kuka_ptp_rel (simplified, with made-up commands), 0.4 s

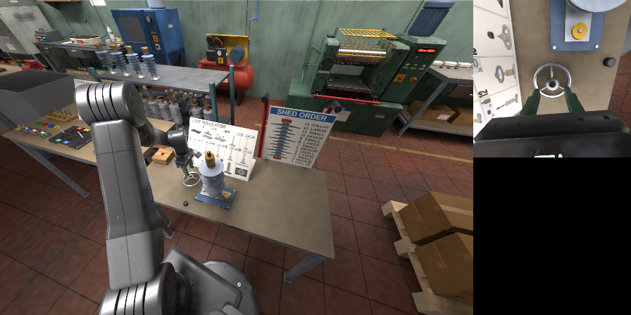R joints 49 54 78 0 48 -63, 371 -461 89, -1 0 -100, -24 97 0, 48. Torso joints 459. Base. Head -62 45. Camera -131 -75 763, 33 -63 -71, -89 -46 0

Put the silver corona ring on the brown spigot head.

PTP_REL {A1 -0.11, A2 1.75, A3 -0.16, A4 -0.01, A5 -1.59, A6 0.12}
